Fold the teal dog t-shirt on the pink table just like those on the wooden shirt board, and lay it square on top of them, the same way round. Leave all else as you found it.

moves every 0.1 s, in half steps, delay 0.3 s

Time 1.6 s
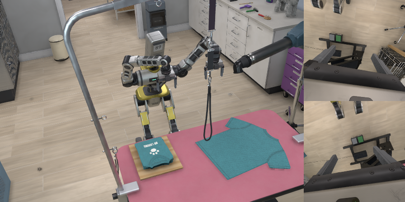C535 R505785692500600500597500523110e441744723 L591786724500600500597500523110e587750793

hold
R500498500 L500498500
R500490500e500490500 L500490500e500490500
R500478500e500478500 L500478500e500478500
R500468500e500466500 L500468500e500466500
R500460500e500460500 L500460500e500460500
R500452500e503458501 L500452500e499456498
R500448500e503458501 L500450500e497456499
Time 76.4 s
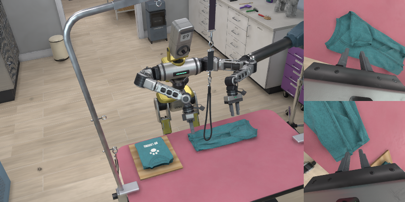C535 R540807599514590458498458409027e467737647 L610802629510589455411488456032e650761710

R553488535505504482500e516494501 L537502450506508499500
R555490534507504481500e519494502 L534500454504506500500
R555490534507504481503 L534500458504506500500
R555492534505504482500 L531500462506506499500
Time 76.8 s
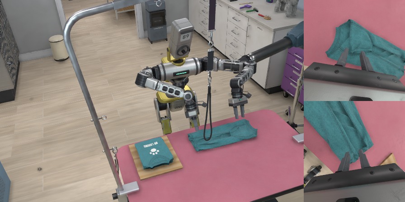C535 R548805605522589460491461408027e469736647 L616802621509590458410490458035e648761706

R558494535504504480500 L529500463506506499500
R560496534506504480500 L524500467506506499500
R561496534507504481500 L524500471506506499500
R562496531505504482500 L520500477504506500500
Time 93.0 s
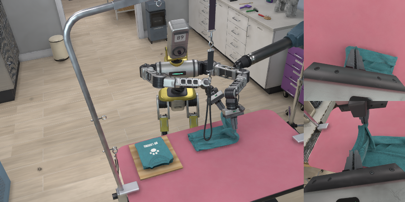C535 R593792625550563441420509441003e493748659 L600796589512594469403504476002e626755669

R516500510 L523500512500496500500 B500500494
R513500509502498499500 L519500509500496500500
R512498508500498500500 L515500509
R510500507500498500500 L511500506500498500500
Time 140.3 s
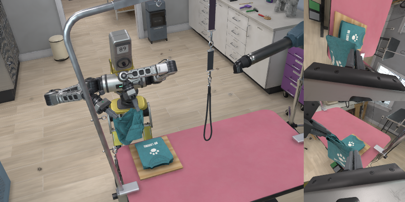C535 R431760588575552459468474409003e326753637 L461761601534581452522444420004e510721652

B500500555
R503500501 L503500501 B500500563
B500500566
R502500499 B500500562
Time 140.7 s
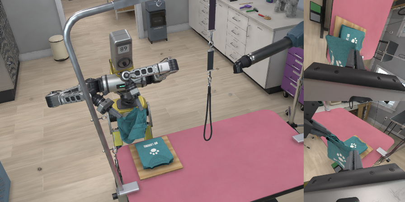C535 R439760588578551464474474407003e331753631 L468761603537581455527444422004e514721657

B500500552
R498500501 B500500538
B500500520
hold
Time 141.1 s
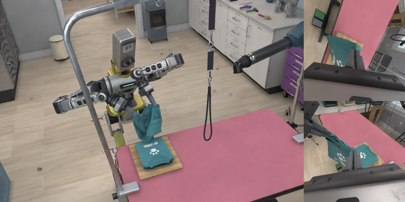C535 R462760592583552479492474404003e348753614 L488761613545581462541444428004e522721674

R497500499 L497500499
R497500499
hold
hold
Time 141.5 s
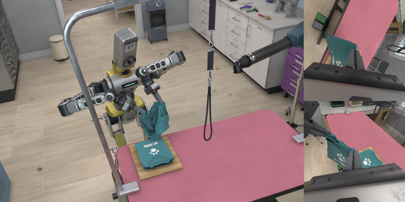C535 R471760595584552485499474403003e355753608 L495761617547581466546444431004e525721681

hold
hold
hold
hold
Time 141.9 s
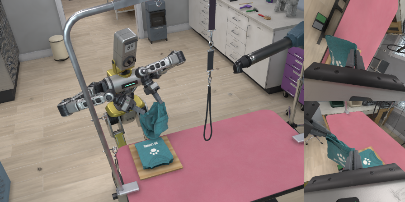C535 R470760595584552485498474403003e355753608 L494761617547581466546444431004e525721681

hold
hold
hold
hold
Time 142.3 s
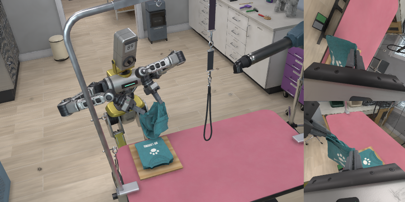C535 R470761595584552485498474403003e355753608 L494761617547581466546444431004e525721681

hold
hold
hold
hold
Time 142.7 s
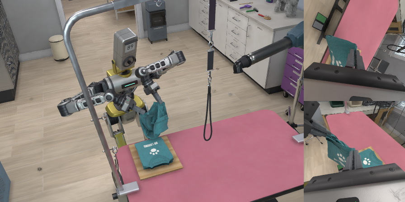C535 R470761595584552485498474403003e355753608 L494761617547581466546444431004e525721681

hold
hold
hold
hold
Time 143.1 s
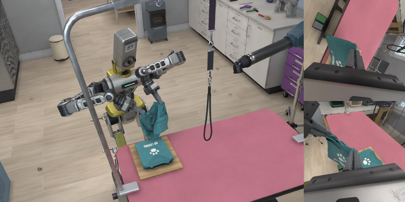C535 R470761595584552485498474403003e355753608 L494761617547581466546444431004e525721681

hold
hold
R524500509501504502500 L528500503500506500500
R547500516503510501500 L554500508503510501500
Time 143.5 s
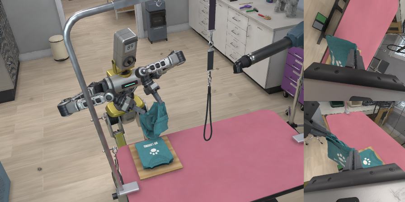C535 R470761595584552485498474403003e355753608 L494761617547581466546444431004e525721681

R560502521502512504500 L571502511503512503500
R557502520502514504500 L569502510503512503500
R556502521503514501500 L563502509503512501500
R558502522503512501500 L565502508503512501500
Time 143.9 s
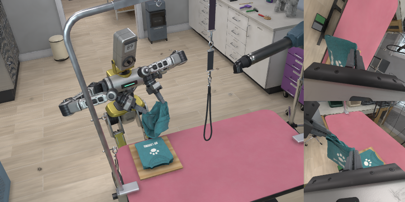C535 R475760597584552482495475403003e359751606 L500761617546581464543444429004e529722684

R558504522503512503500 L569504510503512501500e538518544
R559504524506512504500 L570504510505510502500
R560508525508512503500e572476504 L569506512507510501500
R561512523508512503500 L569510510507510501500
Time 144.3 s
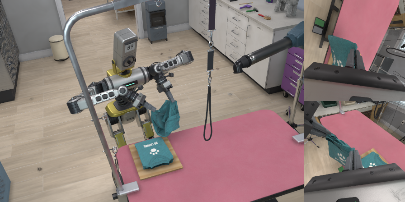C535 R487761601581554475486477404003e373746604 L514762619541583462537447424004e540728692

R556512521506512504500 L563512509506510499500
R549512520506512504500 L554514508506508499500
R541516517507508501500 L544516509506506499500
R534522513507506501500 L538520507506504499500
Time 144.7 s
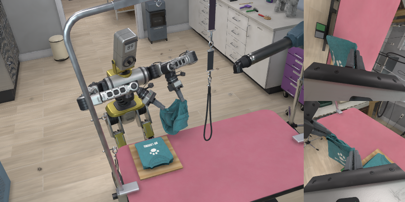C535 R500763606577557471478481404003e389741604 L529763622537585463532451419004e547732701

R529528511508504503500 L534526507506502499500
R526530510508502503500 L529530506508500498500
R521534508508502503500 L522536505509500500500
R516534506507504501500 L517536503507500501500e504508505
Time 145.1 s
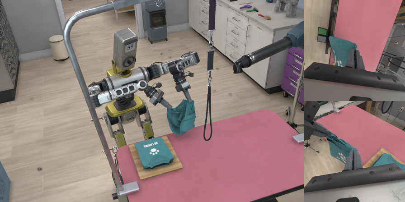C535 R509766609574560469472485405003e400741606 L539767623536586465527454415004e551737705

R510522502 L510522502
R503508501 L503506503
hold
hold
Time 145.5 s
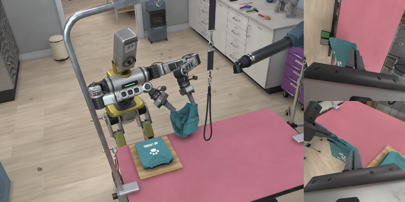C535 R514773611572563471470490405003e406744607 L544774624536588469527459413004e552740706

hold
R500500500
hold
hold
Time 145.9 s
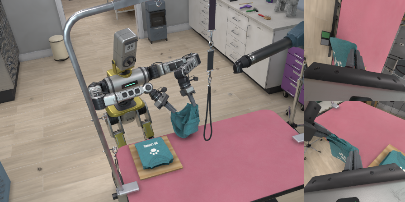C535 R515774611572563471470490405003e406744607 L545775625535588469527459413004e552740707

hold
hold
hold
hold
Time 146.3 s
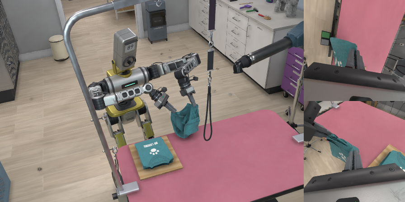C535 R515774611572563471470490405003e406744606 L545775625535588469527459413004e552740707

hold
hold
hold
hold
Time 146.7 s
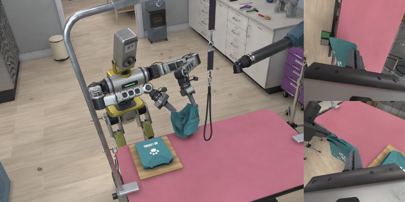C535 R515774611572563471470490405003e406744606 L545775625535588469527459413004e552740707

hold
hold
hold
hold
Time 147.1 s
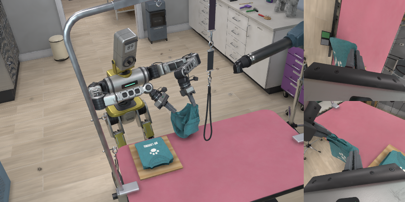C535 R515774611572563471470490405003e406744606 L545775625535588469527459413004e552740707

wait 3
R503516503 L503516503
R506532504 L506532504
R510536507 L511536506
R514530507 L514530507
R521524508e523502507 L521524508
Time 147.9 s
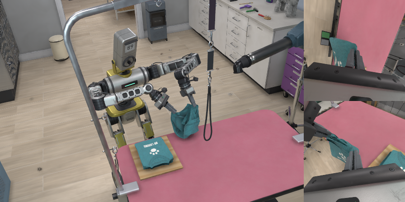C535 R515776612572563471470490405003e407745606 L545777625536588469527459413004e552740707

R530520508e528504509 L529520506
R537516509e536508512 L539516509
R541516508 L544514509
R536514506 L538514507
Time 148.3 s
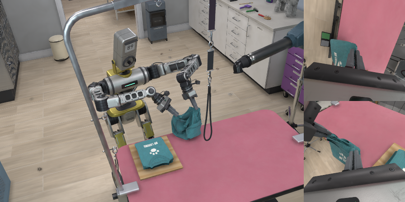C535 R519782613572563471470490405003e410747607 L549783626535588470527459413004e554744710

R529514502 L528516503
R519516489 L519516489504500498500
R513520474 L514518474
R511522457 L511520457506498499500
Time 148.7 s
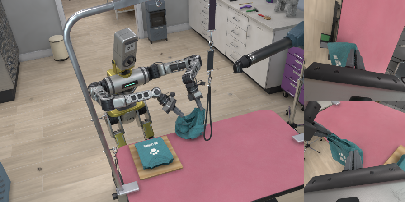C535 R527786614572563471470490405003e418749609 L557787628535588469527459413004e556747713

R514524449 L513524450506498499500
R514530448 L512530449506498499500
R512536449497500499500 L512538449507500501500e482502440
R511542451495500498500 L512542449509500500500
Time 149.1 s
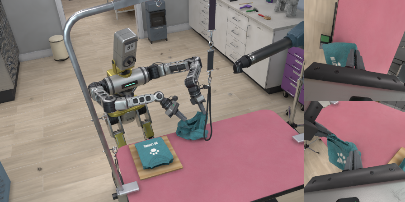C535 R530790608572563471470490405003e420753610 L560791621536589473528462412004e555747708

R510546454495500498500 L512544453509498500500
R510546460 L509546461509498500500
R508542465497500499500 L507542468506498499500
R507538473495500498500 L507540473506500499500
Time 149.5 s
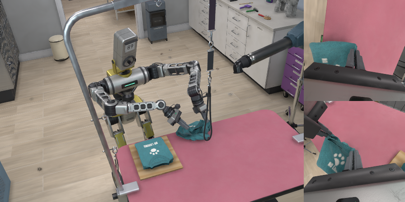C535 R533798597572562469470489405003e421758609 L563799610536591479528467410004e551748695

R504538476 L506538475506500499500
R503538479497500499500 L503538479508498498500
R503534483 L504534485506498499500
R503522492 L503522492
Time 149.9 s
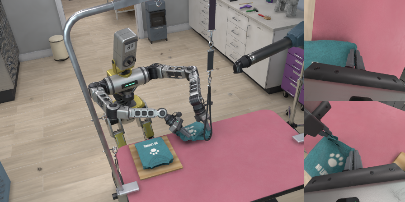C535 R534807590573561468470486406003e423765610 L564808603536592484529472408004e547753685

R501508497 L502508499502500499500
hold
L500500500
hold
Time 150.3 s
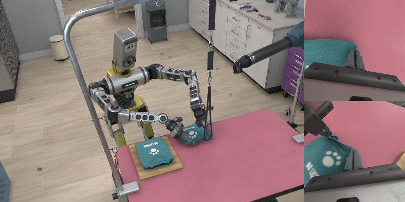C535 R535813587573560467470486406003e424769610 L565814601536592487530475408004e544757680

R500500500500500500510 L500500500500500500510
R500506500500500500506 L500504500500500500505
R500512500500500500503 L500508500
R500516500 L500510500500500500506
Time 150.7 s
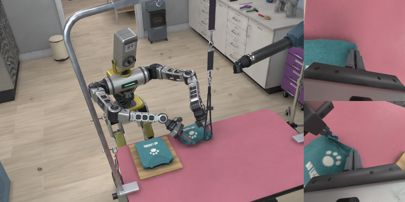C535 R535813587573560467470485406003e424769610 L565814601537592488530476408010e543757679

R502512499 L499510498
R501508493497500499500 L503508492496500500500
R502508486495500498500 L509506485490500498500
R502508475493502499500e506498504 L513506476488500497500
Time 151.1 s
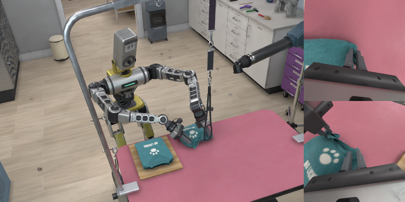C535 R535816587573560467470485406016e424770611 L565815601537592488530476408016e544757679

R504506470493500499500 L513506470487500495500
R506502469494500496500 L513504470489500494500
R504498476495500498500 L511500475489500496500
R502478486 L508482483
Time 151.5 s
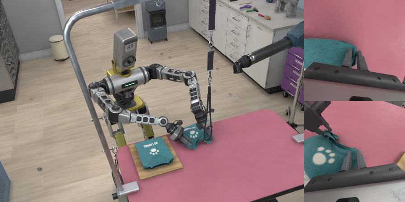C535 R535817584573558465469482407016e425771611 L567817597538590481530469410016e544759679

R503456492 L507460490496500500500
R499440494499500498500 L501442493e494468501
R500436496 L501440497
R500458500 L499460498
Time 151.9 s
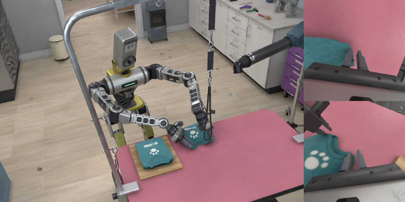C535 R536815579574557463469480407016e426771612 L569815592540588476529463412016e542760677

R500484500
hold
hold
hold
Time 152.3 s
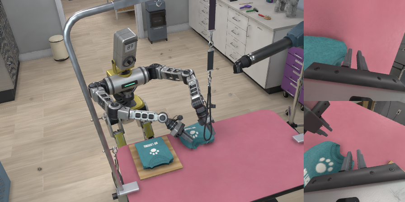C535 R536804579574556463469479407016e425765611 L569805592540588475529462412016e541754677

hold
hold
L500502500
hold
L502502499
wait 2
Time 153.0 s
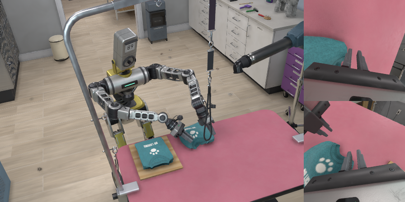C535 R536804578574556463469479407016e425765611 L569805592540588475529462412016e541754677

R495486509488494508506 L498484510491502500505
R489470518474488516511 L494468520480504500511
R480462533468484521500 L490460535474504501500
R472466546470484520506 L486464546474504501506
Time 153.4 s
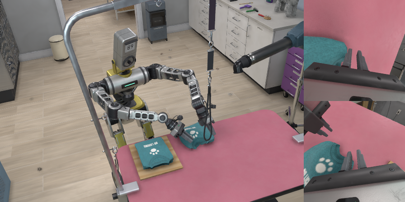C535 R536804578574556463469479407016e425765611 L569805591540588475529462412016e541754677

R467472553470484520500 L484468556476504500500
R463476559470484520506e479450498 L482472561476504500506
R464484560470484520500e484452503 L481480564476506500500
R467490557470484520505e487458506 L480490562477506502505
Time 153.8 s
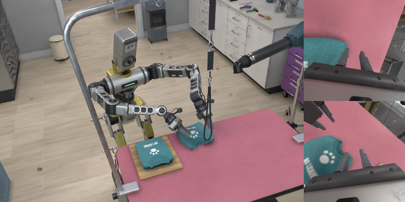C535 R532798585571558459483458411033e422757610 L567798598540583460527448419033e550751692

R469498554472484520500e493464508 L480498557480504500500
R470500551474486516505e498466510 L481500555483504501505
R471504548476488515500 L480504553485504500500
R472506550476488515505 L481506555485502500505
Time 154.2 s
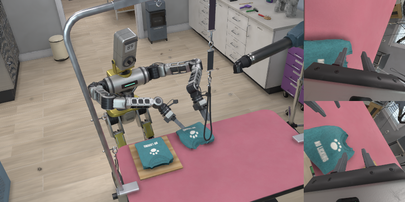C535 R525794597567558454501437422044e418747610 L564794612538574444524434429044e557753713

R472510550475486518500 L479510556485502500500
R472512550474486516505 L480512557485504500505
R470516551476488515500 L480516557485504500500
R470520551476488515505 L478520558485504500505
